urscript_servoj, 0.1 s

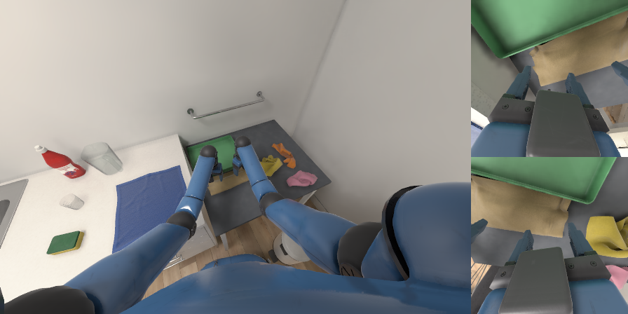R joints -9 29 68 1 -97 -29, 603 -133 860, 1 1 -100, 62 -79 -1, 72. L joints -21 29 69 0 -97 5, 572 26 861, 1 -1 -100, -28 -96 0, 72. Torso joints 717. Base. Head -10 52. Camera 104 -13 1635, 60 -11 -79, -17 -98 0
servoj([-0.1521, 0.5052, 1.1902, 0.0114, -1.6856, -0.5098]) # right
rq_move(60) # right
servoj([-0.3672, 0.4978, 1.2026, 0.0018, -1.6911, 0.0827]) # left
rq_move(60) # left
set_torso([0.717])
set_base([0.000, 0.000, 0.0000])
set_head([-0.1758, 0.9092])

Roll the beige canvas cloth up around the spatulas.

servoj([-0.1594, 0.4875, 1.2231, 0.0187, -1.6918, -0.6411]) # right
servoj([-0.3790, 0.4759, 1.2407, 0.0006, -1.6894, -0.0373]) # left
